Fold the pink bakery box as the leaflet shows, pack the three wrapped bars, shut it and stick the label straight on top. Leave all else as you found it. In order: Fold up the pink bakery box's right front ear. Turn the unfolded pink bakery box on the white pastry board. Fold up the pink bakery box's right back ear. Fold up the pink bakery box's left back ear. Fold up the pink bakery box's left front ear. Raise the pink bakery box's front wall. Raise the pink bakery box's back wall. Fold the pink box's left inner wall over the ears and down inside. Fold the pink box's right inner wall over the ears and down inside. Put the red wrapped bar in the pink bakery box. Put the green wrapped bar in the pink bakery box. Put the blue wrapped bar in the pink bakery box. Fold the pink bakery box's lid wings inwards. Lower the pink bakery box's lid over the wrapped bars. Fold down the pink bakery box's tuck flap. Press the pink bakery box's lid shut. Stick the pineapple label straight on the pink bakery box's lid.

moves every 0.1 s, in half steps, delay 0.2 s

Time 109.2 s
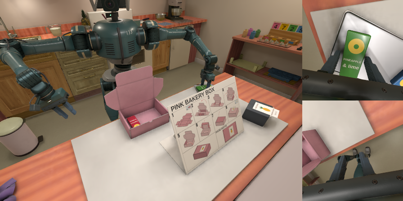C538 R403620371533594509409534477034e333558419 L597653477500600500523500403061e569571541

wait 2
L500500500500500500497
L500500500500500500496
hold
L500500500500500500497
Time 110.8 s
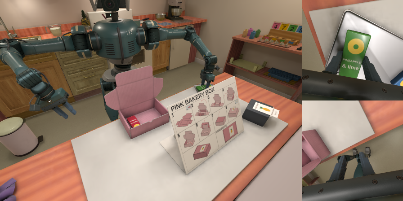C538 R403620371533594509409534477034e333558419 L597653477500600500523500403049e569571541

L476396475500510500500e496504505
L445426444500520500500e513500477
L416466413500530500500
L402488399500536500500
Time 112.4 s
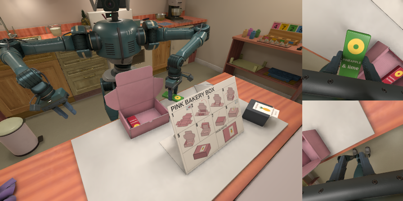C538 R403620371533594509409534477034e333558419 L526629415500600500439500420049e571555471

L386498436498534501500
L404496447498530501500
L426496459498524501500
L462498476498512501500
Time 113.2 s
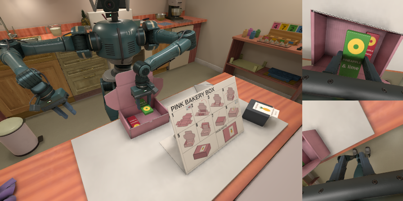C538 R403620371533594509409534477034e333558419 L489628396500600500413500450049e545556441

L502538499
L501572502e494530492
L501590502
L500590500
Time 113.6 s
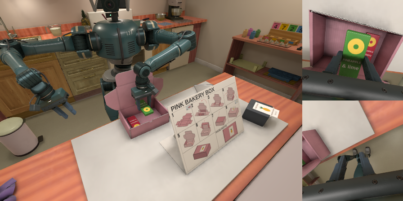C538 R403620371533594509409534477034e333558420 L489631395500600500413500450049e545558440

L500574500
L500552500
L500526500
L500508500
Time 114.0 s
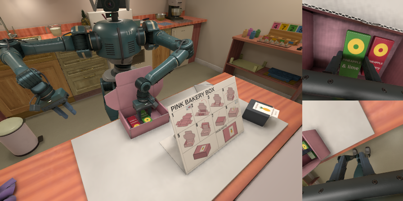C538 R403620371533594509409534477034e333558419 L489650396500600500413500450049e543567438

hold
hold
L500502500500500500507
hold
hold
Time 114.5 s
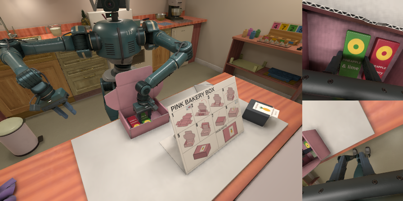C538 R403620371533594509409534477034e333558419 L489653396500600500413500450049e542569438

hold
L500476500
L500436500
L510402503500498500500
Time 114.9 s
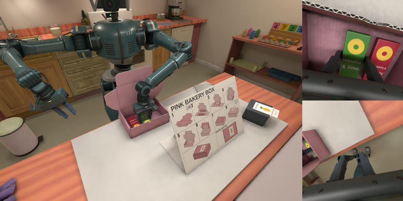C538 R403620371533594509409534477034e333558419 L489653396500600500413500450056e542569438

L523384507500496500500
L557408519500488500500
L601458536500476500500e571468566
L628494545501468502500
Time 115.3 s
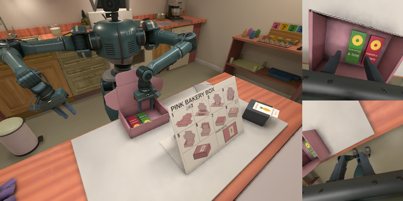C538 R403620371533594509409535477034e333558419 L493631397500600499415500448056e547559441

L637506546501468502500
L635508548502468499500
L635508548502468499500
L635508548502468499500e548508602
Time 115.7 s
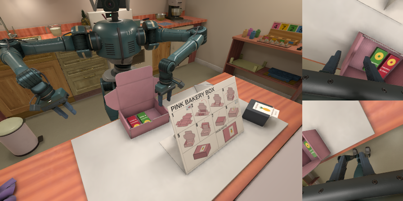C538 R403620371533594509409535477034e333558419 L520630406499600499429499430056e565556460

L635506548502468499500e536506596
L635506548502468499500e527506591
L635506548502468499500
L635506548499468498500
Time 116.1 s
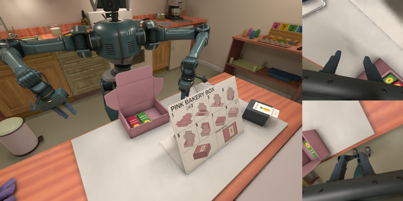C538 R403620371533594509409535477034e333558419 L550631417499600500449500414056e576558482

L632508547499468498500
L631506546502468499500
L627506544502470499500
L612506540500474500500
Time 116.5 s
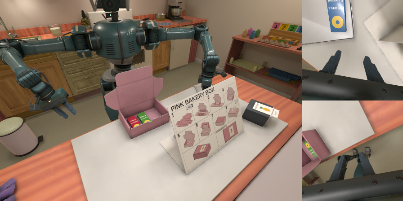C538 R403620371533594509409534477034e333558419 L576632426500600499469499405056e579561499

L591504533500478500500
L561502521500486497500e499494498
L526502508500494497500e500494497
L504498499
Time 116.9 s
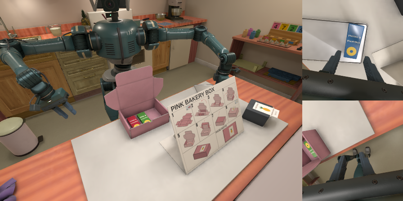C538 R403620371533594509409534477034e333558419 L603634436499600500490500400056e579563504

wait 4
L499500498
hold
hold
hold
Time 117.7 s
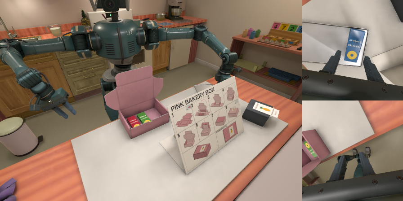C538 R403620371533594509409534477034e333558419 L604634436500600500491500400056e579562504

L499528498500500500504
L499558496
L501568494
L500564497
L500552500
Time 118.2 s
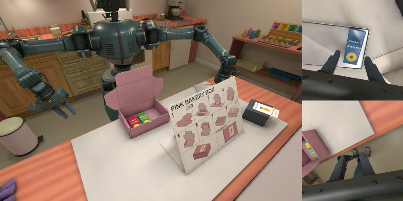C538 R403620371533594509409534477034e333558419 L604638436500600500491500400060e579563502

L500538500
L499520498
L500506500500498500500
hold
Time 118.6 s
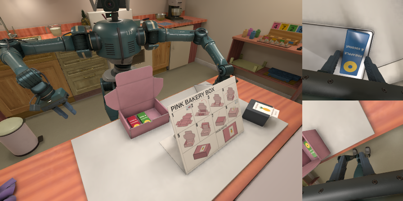C538 R403620371533594509409534477034e333558419 L604651435500600500491500400060e579566498

hold
L500498500500500500497
L500498500500500500496
hold
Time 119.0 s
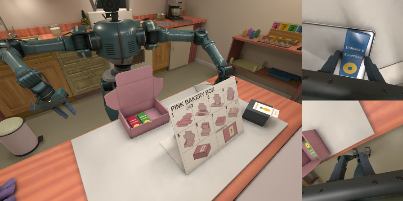C538 R403620371533594509409534477034e333558419 L604652435500600500492500400060e579566498

L500500500500500500497
hold
L500500500500500500497
hold
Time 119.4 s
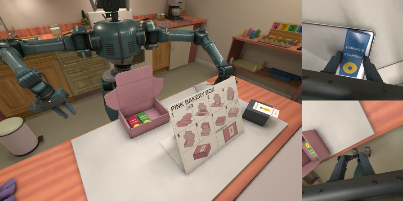C538 R403620371533594509409534477034e333558419 L604652435500600500492500400053e579566498

L500500500500500500497
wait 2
L500496500
L500468500
L499436498
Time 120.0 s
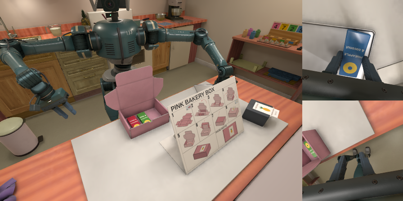C538 R403620371533594509409534477034e333558419 L604652435500600500492500400049e579566498

L484408495500504500500
L463398488500510500500
L422430474500522500500e499480508
L384470463500532500500e499482488
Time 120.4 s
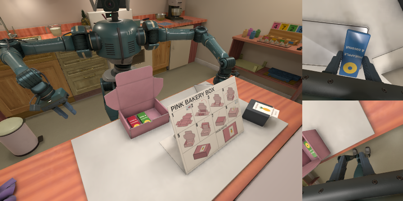C538 R403620371533594509409534477034e333558419 L601637434500600500490500401049e579563502

L367490458500536500500
L363496456501538502500
L363498456501538502500
L363498456500538500500
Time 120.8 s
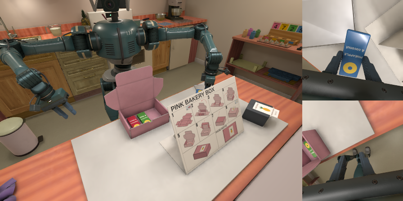C538 R403620371533594509409534477034e333558419 L576630426501600499466500406049e579560501

L363496456498538501500e484484419
L362496458500536503500e475484408
L364496458501536502500e467484404
L364498458501536502500e456490397
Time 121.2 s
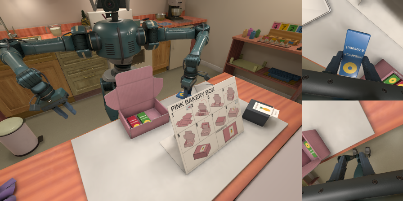C538 R403620371533594509409534477034e333558419 L547629417501600500441500419049e577557486

L367496458498536501500e450494402
L374496461498534501500e440492405
L394496468500528500500
L419496474500522500500
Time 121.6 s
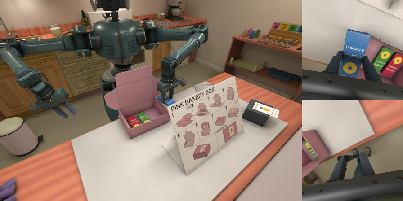C538 R403620371533594509409534477034e333557419 L517628408500600500421500439049e567555464

L455498487498512501500
L488498497498504501500
hold
hold
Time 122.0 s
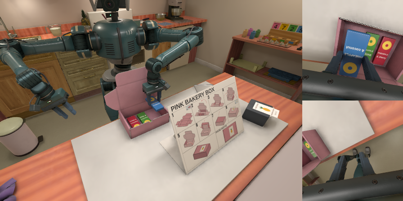C538 R403620371533594509409534477034e333558419 L502628403500600500413500450049e557554450

hold
hold
hold
L502500499
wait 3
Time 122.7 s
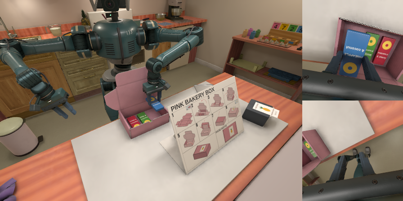C538 R403620371533594509409534477034e333558419 L503628403500600500413500450049e557554451

L500536500
L500572500
L500588500
L500586500
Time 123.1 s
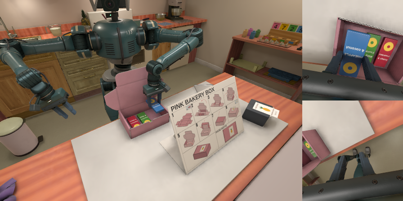C538 R403620371533594509409534477034e333558419 L503634403500600500413500450049e557556450

L498572501
L500552500
L500526500
hold
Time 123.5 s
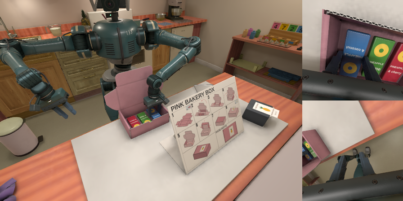C538 R403620371533594509409534477034e333558419 L503651403500600500413500450049e555566448

L500502500500500500496
L500502500500500500509
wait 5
R515498506488486481540 L500502500500500500510
R530494512476470463540 L500496500500500500507
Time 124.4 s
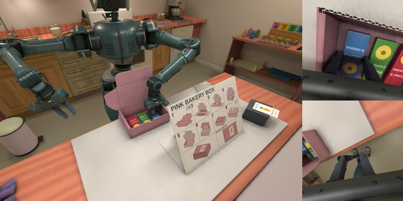C538 R403620371533594509409534477034e333558419 L503652403500600500413500450050e555567447

R536492518468460452540 L501458502e506472505
R541490521463456445539 L501418502e510448510
R541488524462454441500 L507394502494504502500
R539488525463454442500 L516386505488510504500
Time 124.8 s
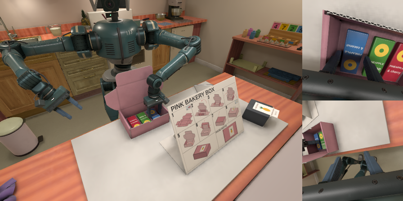C538 R409619374554584504426549454055e328561425 L503649403500600500413500450057e555565448

R541486527461454442500 L541404514469524509500
R540486530461452442500 L564432521450538513500
R540484530459452440500e519532475 L575446528439546516500
R537484532461452439500 L570452532438548517500
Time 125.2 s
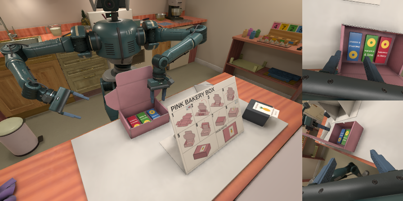C538 R418617379583555508472554420085e325566430 L507626405496599487409491459057e564554460

R530486530466456446500 L553466533442544517500
R525488526468462452500 L537480535448538515500
R521492524472468461500 L528488534456534511500
R515494516481478472500 L519492528463528508500
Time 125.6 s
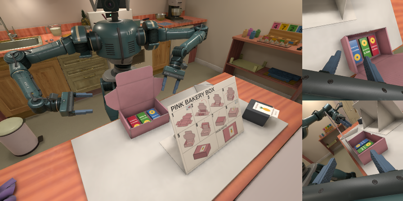C538 R426613387593517532528526407085e330573423 L522615413469579447406468507057e579561500

R509496511488486481500 L513496523468522507500
R507498510491488485500 L511496521472522506500
R507498510491488485500 L513496523472522506500
R505498506493492490500 L511496524472522506500
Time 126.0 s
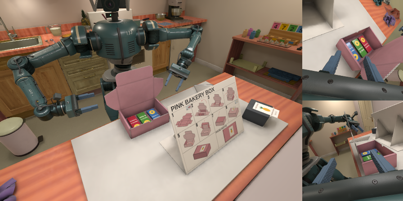C538 R429612390589503546545506411085e336578417 L526613419452559435412467534057e577566522

L509496525472522506500
R500500500 L505494526470522508500
Re502500499 L505494526470522508500e492516519
L499496528466526508500
